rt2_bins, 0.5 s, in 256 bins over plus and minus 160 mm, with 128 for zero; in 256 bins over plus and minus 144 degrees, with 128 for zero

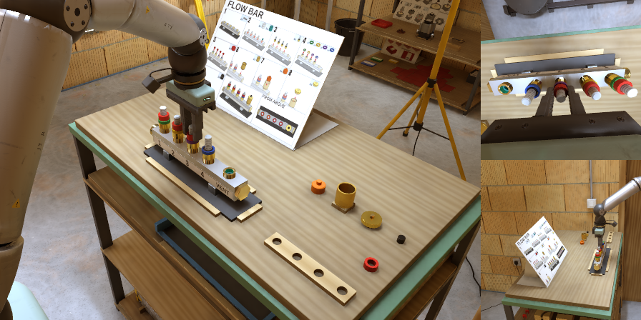R 555 248 142, 1 0 -100, -2 100 0, 25. Base. Camera 83 -424 668, 54 59 -59, 74 -67 2

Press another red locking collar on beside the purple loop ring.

0 128 128 140 128 128 128 255 128 128 128
